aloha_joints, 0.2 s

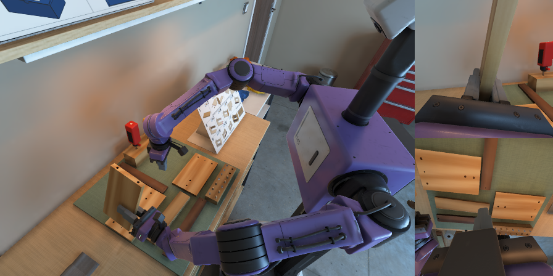R joints 101 2 58 57 -37 -86 78, 596 -14 200, -1 0 -100, -12 -99 0, 0. L joints 91 19 24 76 -71 85 132, 687 155 182, 90 -42 16, -36 -89 -27, 20. Torso joints 843. Base. Camera 444 492 874, 0 -72 -70, -99 -8 9
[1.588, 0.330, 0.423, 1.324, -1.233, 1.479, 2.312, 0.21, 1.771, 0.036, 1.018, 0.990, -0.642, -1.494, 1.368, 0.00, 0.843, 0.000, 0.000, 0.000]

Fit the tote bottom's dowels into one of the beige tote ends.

[1.595, 0.340, 0.429, 1.291, -1.159, 1.310, 2.564, 0.01, 1.768, 0.031, 1.017, 0.983, -0.652, -1.481, 1.361, 0.00, 0.844, 0.000, 0.000, 0.000]
